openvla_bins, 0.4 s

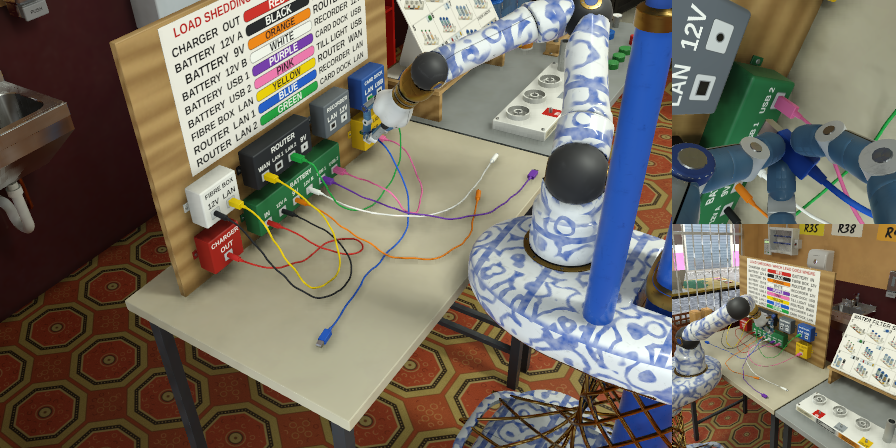R 78 -210 1589, -43 37 83, 61 80 -4, 8, tips 0 -8 145, 13 6 146, -12 5 146. Base. Camera 975, -8 -80 -60

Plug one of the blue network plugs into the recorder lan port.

100 119 139 129 118 120 0 128 129 128 127 129 128 128 128 128 128 128 128
